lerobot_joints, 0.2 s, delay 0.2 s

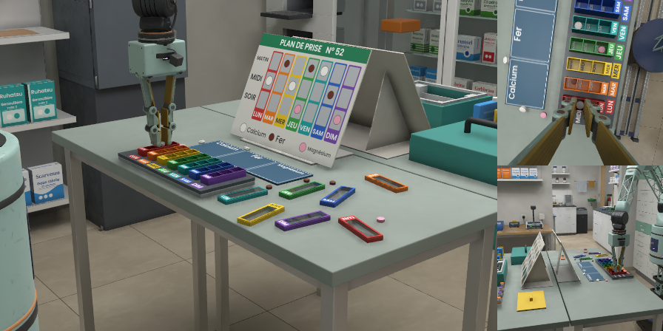R joints -35 52 102 0 27 125, 679 450 61, 0 0 -100, -100 0 0, 18. Torso joints 262. Base. Camera -242 -1112 546, 58 76 -30, 79 -61 -1
{"j1.pos": -34.7, "j2.pos": 51.5, "j3.pos": 101.6, "j4.pos": 0.1, "j5.pos": 26.8, "j6.pos": 124.7, "grip.pos": 10, "t1.pos": 261.9, "forward.pos": 0.0, "left.pos": 0.0, "turn_left.pos": 0.0}

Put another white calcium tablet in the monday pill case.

{"j1.pos": -34.7, "j2.pos": 51.6, "j3.pos": 101.5, "j4.pos": 0.1, "j5.pos": 26.9, "j6.pos": 124.6, "grip.pos": 15, "t1.pos": 261.9, "forward.pos": 0.0, "left.pos": 0.1, "turn_left.pos": 0.0}
